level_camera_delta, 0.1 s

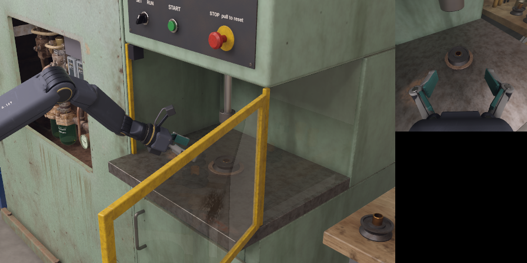R -18 674 1397, 86 46 23, 25 2 -97, 96. Camera 757, 0 40 92, 100 0 0

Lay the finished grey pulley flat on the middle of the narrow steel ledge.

R528520511500493496500
